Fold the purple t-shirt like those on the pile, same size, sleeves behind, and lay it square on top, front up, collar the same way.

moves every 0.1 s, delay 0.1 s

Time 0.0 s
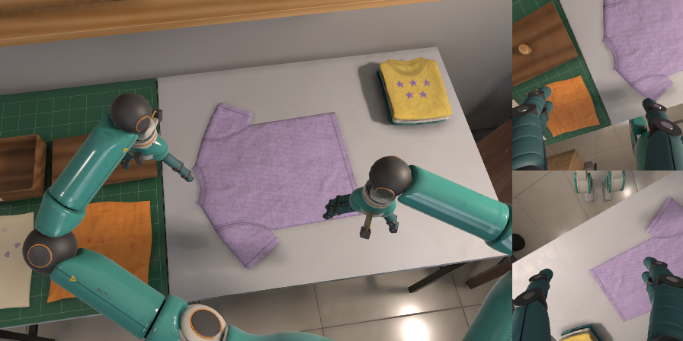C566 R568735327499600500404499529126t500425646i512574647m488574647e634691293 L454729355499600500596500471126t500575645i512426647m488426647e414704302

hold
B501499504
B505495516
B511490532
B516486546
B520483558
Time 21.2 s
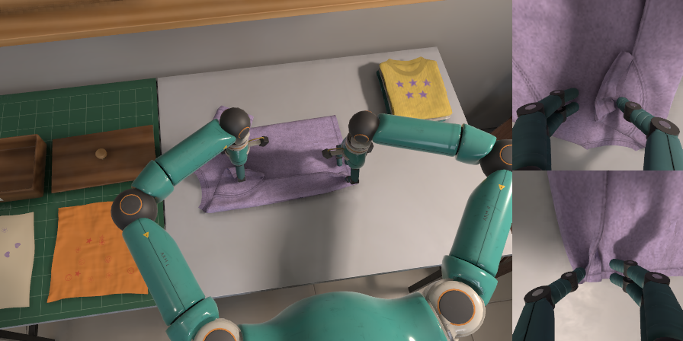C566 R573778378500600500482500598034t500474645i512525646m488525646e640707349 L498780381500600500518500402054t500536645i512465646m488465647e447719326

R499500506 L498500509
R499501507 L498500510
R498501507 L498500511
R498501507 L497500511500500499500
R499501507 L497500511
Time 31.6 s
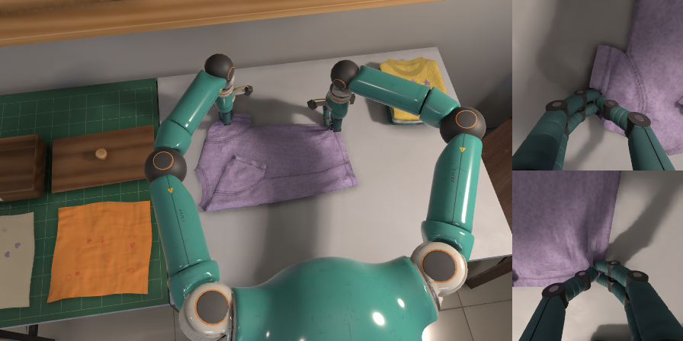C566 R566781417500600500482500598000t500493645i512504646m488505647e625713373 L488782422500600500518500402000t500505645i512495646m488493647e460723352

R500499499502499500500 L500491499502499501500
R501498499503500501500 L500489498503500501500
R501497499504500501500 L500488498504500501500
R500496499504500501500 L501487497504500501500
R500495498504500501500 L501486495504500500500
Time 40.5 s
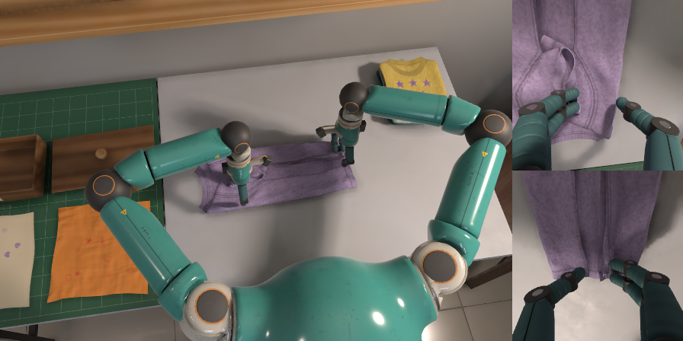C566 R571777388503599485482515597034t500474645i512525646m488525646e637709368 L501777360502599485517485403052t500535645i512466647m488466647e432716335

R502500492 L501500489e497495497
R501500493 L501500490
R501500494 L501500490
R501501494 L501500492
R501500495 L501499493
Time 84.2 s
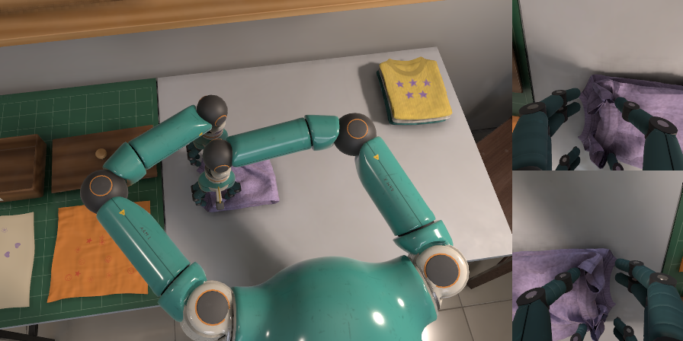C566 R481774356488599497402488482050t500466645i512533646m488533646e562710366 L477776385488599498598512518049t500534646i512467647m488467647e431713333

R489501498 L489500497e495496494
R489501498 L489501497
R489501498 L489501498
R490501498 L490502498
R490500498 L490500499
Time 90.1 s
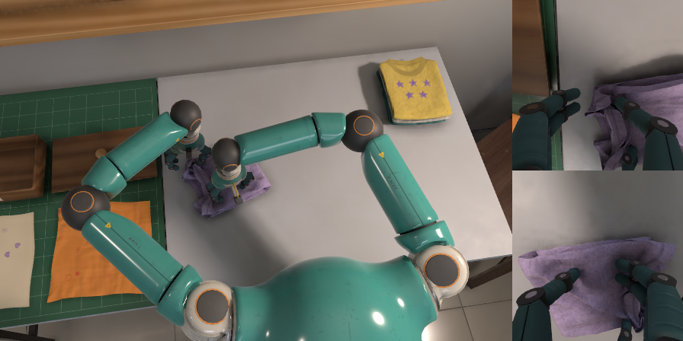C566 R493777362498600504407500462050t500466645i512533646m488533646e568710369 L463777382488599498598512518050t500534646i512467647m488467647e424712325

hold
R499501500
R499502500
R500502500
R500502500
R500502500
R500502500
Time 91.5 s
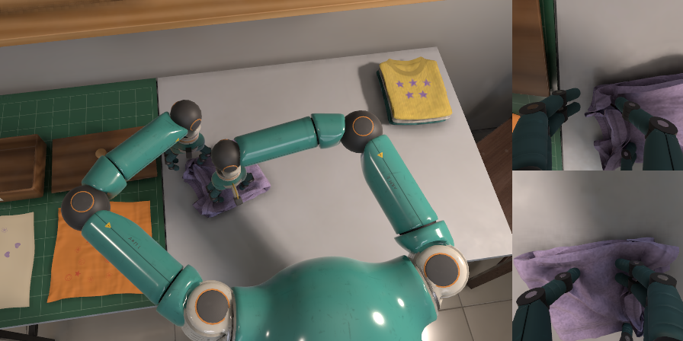C566 R493779362498600504407500462049t500467646i512532647m488533646e567711369 L463777382488599498598512518050t500534646i512467647m488467647e424713325

hold
Rt500501500
hold
Ri500499500
hold
hold
hold
Ri500500501
hold
hold
R500501500
Rt500500499
hold
Ri500500499
Rt500499500
hold
Ri500501500
hold
Rt500500501m500499500
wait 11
R500501500t500500499
R500502500i500500501 L500500500500500501500
L499499499500498502500
L498498498499497503500
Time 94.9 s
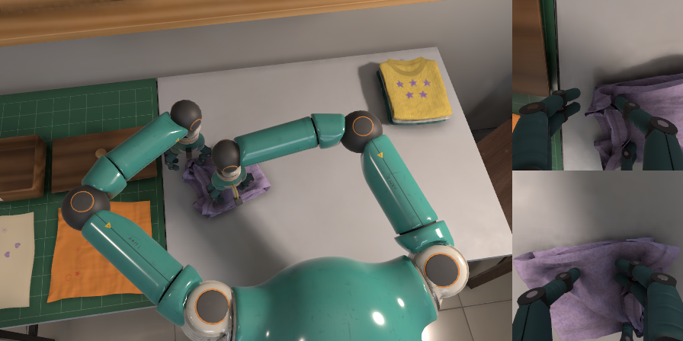C566 R493779362498600504407499462049t500466645i512533647m488532646e567711369 L463776382487599498597513518050t500534646i512467647m488467647e424712325

L497497497499495504500
Ri500501500 L497497496499494506500
Rt500500501 L496497496498494507500t500499500
L495498496498493507500
L494499495498494505500t500499499e503494502
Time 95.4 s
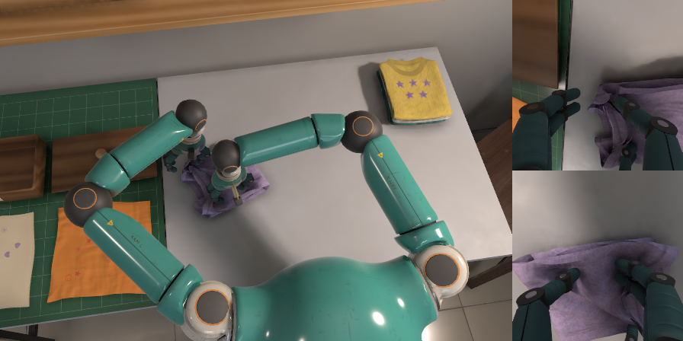C566 R493779362498600504407499462049t500466645i512532647m488532646e567711369 L461775380478597494593523527050t500534646i512467647m488467647e426711327

Rm500501500 L494500495499497503500e500496499
L492500495499498502500e498498497
L491501495499498502500
Ri500501500 L491499495499499502500
L491499495499499502500t500499500
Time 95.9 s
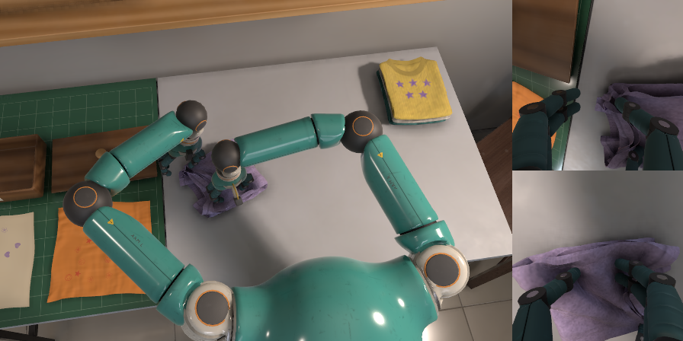C566 R493779362498600504407499462049t500466646i512532647m488533646e567711369 L457775378473596490590529532049t500534645i512467647m488467647e425710326

L491500496500499502500t500500501
Rm500500501 L492501496500499502500
L492501496
L492501496
L493501497
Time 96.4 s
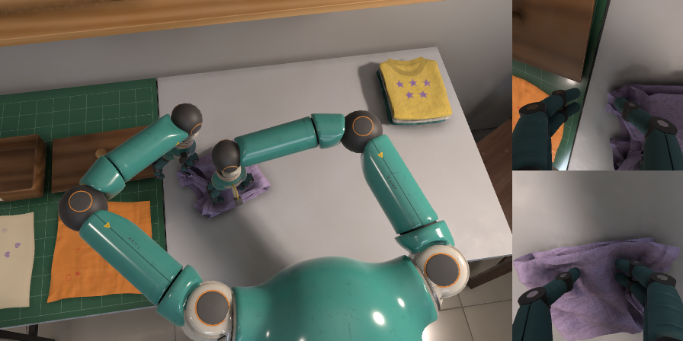C566 R493779362498600504407499462049t500466646i512533647m488533647e567711369 L452775375470595489589531533049t500534646i512467647m488467647e423710323

Rm500500499 L495501497
L496501498
Rt500500499 L496501498
hold
hold
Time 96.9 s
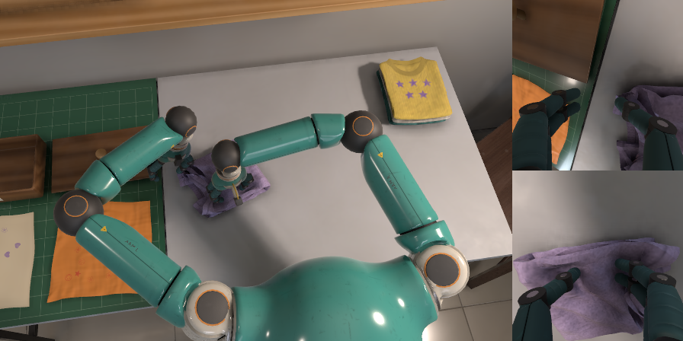C566 R493779362498600504407499462049t500466645i512533647m488533646e567711369 L450775374471595489589531533049t500534646i512467647m488467647e421710321

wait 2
Rt500500501
hold
Rm500500501
R500499500 L500497500
R500497500 L500492500
R500495500 L500488500
R500492500 L500486500
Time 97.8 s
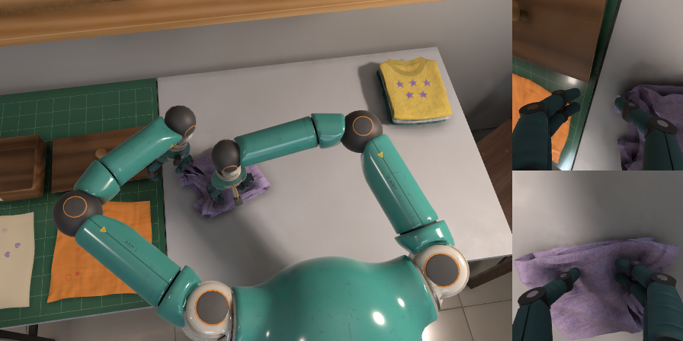C566 R493778362498600504407500462049t500466646i512533647m488533647e568710369 L450773374471595489589531533049t500534646i512467647m488467647e421709321

R500490500 L501485501
R500489500501500499500i500499500 L503485502500499499500
R500489500 L507486503
R500488500 L513486507499498500500
R501488501499499501500 L518486511499497500500
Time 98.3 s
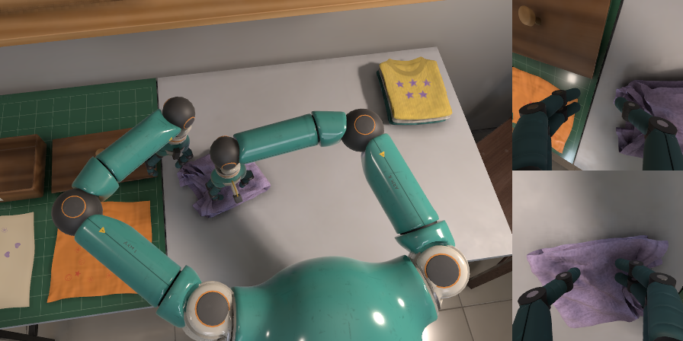C566 R493773362499600505407501462049t500466646i512532647m488533647e567707368 L452765375472595489589531534049t500534646i512467647m488467647e424706323

R503487502497499503500 L524487515500497500500
R505486502496498505500 L526490516500498500500e522491522
R506486503495498506500 L527494515500498500500e523486519
R508487504495498506500 L526496514500498501500e522491518
R509488505495497506500 L525498513500498501500e521497518
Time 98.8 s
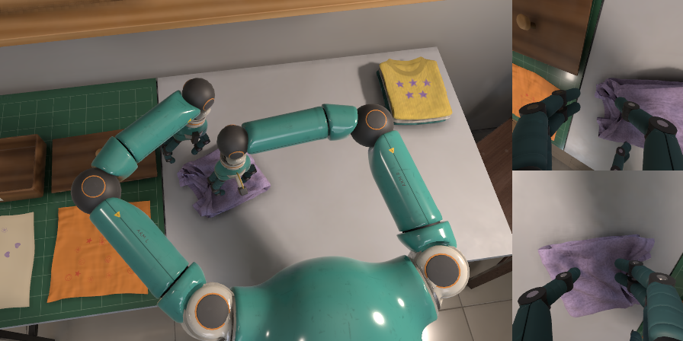C566 R495766363491600499409491460049t500466646i512532647m488533647e576706371 L465760382472595487587531538049t500534646i512467647m488467647e435702334

R509489505495498506500 L525500513500498501500e521497516
R510492504495498506500 L525501512e523493515
R511494505496498505500 L524500511500499500500e523493514
R511495505497499505500 L523499510500498500500e522495513
R510496505497499505500 L522501509e521499513
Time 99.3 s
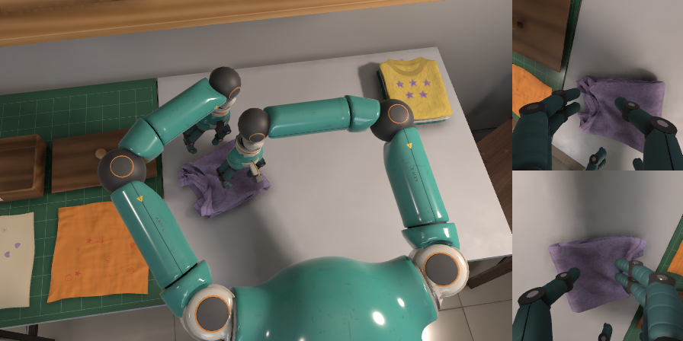C566 R500761365480598491412478457049t500466646i512532647m488533647e587708375 L478759389471595486585532541049t500534646i512467647m488467647e447700342

R511496505498499505500 L521500509500499501500e521502513
R511498505498499504500 L520500508
R510499504498499504500 L518500507500499501500
R508499504498499504500 L515500506e517495506
R507499504498499503500 L513501505e516492504
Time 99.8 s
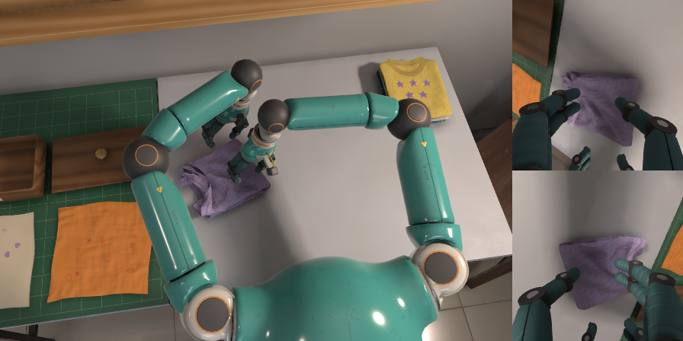C566 R505759368472595486415469457049t500466646i512532647m488533647e597710376 L489759393470594485584534543049t500534646i512467647m488467647e457700347

R505499503 L510500504500500500500e512495503
hold
R500500500500500500500
hold
hold
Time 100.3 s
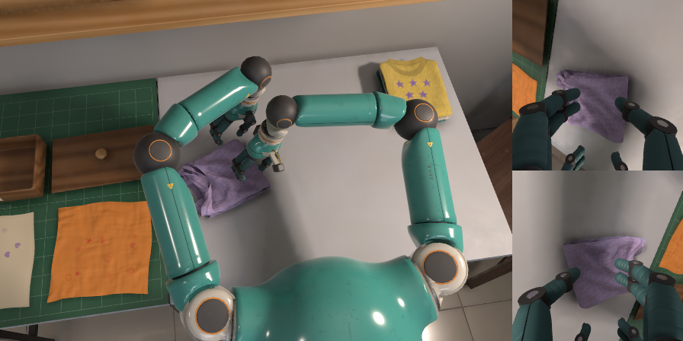C566 R507759369470594485416467457049t500466646i512532647m488533647e599711377 L492759395470594485584534543049t500534646i512467647m488467647e460698348

R504501501499500501500t500501500i500499500m500498500 L503501501499500501500t500499500m500501500
R507502503499500502500t500510498i500493499m500492498 L506502503499499502500t500490498i500507499m500507499
R509503504498499503500t500504500i500497500m500496500 L509503504498499503500t500496500i500503500m500503500
R510503504498499504500t500510498i500492499m500492499e516503501 L511504504498499503500t500491498i500507499m500507499
R511503505498499504500t500499500i500500501m500501500 L511505504498499504500t500501500i500501500m500501500e520502506
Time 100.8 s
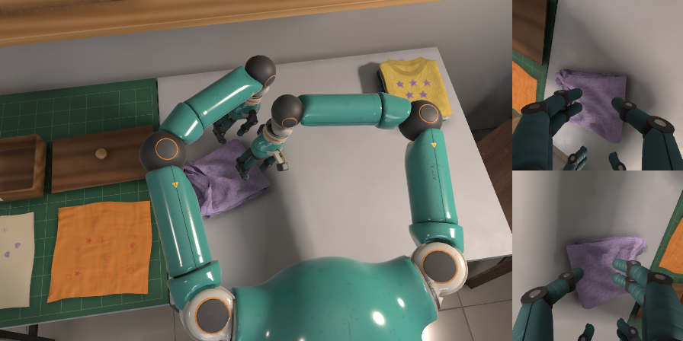C566 R510760370467593483418463457039t500472645i512528646m488528646e605713377 L495760396467593482582538543040t500528645i512471646m488471646e466700350

R511504505498500504500i500501500m500501500 L511504504498499504500e523499506
R511505505497499505500t500496501 L512504505498500504500t500504501e525500506
R512509505497499505500i500501500 L511509504497499505500i500499501e526505506
R511507505497499505500 L510508504497499505500e526505505
R509508504497499506500 L509508503497499505500e524507504
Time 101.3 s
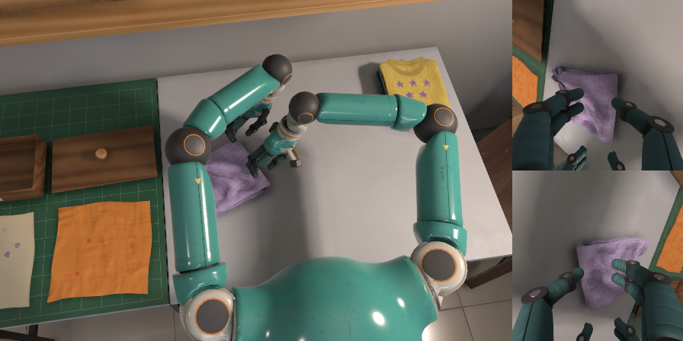C566 R515762372460589479422455457040t500471645i512528646m488528646e613716377 L500763398460589478578545542040t500529645i512472646m488472646e477701353

R507509503496499506500 L508509502497499506500e525509504
R506510502496499506500 L506510502497499506500e524509503
R504510502497499505500 L504511502498499505500
R502510501498499504500 L502511501498499504500
R500512500 L500512499
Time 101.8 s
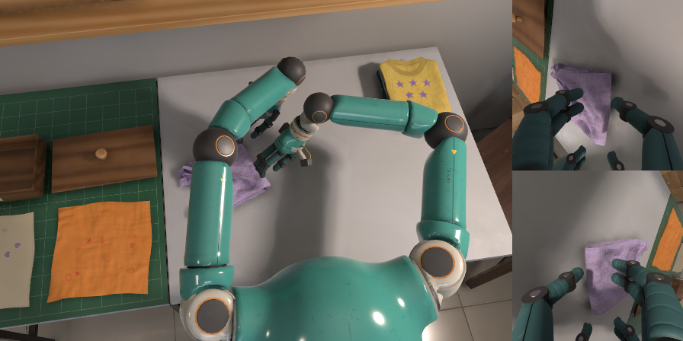C566 R519767374451583472428444459040t500471645i512528647m488528646e621725376 L504769399452583472572556541040t500529645i512472647m488472646e491707355

R498513499 L498513499
R497513498 L497513499
R497512498 L497512499
R497510498 L497510498
R497509498 L496509498
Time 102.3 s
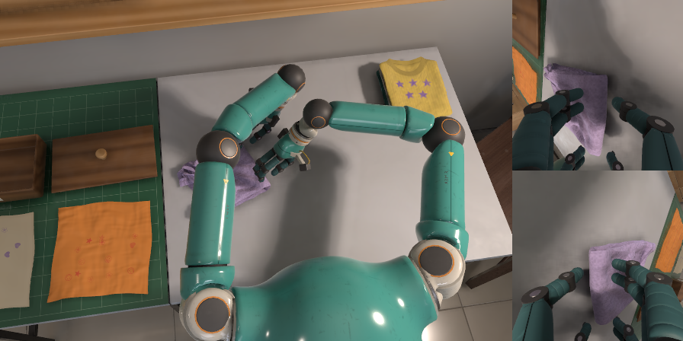C566 R518774373450582471429443459040t500471645i512528647m488528646e620728376 L503775398451582471571557541040t500529645i512472647m488472646e489710356

R496507498 L496507498
R495506497 L495506497
R495505497 L495504497
R496504497 L496503498
L498502499
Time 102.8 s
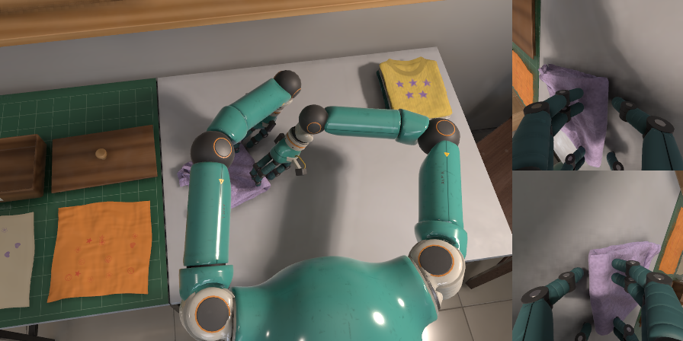C566 R515777372450582472429443459040t500471645i512528647m488528646e618730376 L500778397451582471571557541040t500529645i512472647m488472646e486710356

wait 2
Rt500498500
Rt500501500i500497500m500498500 Lt500498500i500503500m500502501
R499501500t500504500i500495500m500495500 Lt500495500i500506500m500504501
Ri500495500 L499501500m500505500
R499502500t500504500i500495500m500495500 L499502499t500495500i500506500m500506500
